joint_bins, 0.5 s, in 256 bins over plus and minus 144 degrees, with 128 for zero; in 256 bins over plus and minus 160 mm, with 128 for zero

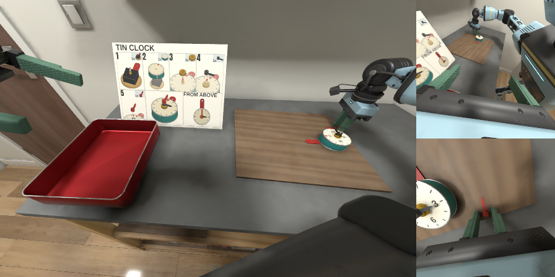R joints -10 105 32 75 -77 83 -65, 459 -638 881, -1 0 -100, 85 -53 0, 27. L joints 101 40 -27 103 -54 87 -32, 452 135 1142, -17 -90 -41, -98 19 -2, 110. Torso joints 335. Base. Camera 215 -24 1237, 67 -21 -71, -30 -95 0

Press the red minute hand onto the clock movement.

129 128 128 128 128 129 128 0 128 128 128 128 128 128 128 255 128 128 128 128
